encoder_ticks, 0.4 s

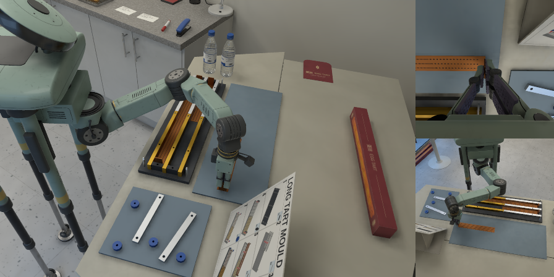R joints -24 109 79 89 71 101 -54, 707 -210 55, 0 0 -100, -25 -97 0, 2. Torso joints 605. Base. Camera 598 -910 933, 5 72 -69, 100 -1 5
1776,3287,2944,3063,2857,3195,1432,2,605,0,0,2048

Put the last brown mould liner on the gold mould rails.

1780,3301,2934,3047,2845,3209,1436,0,605,0,0,2048
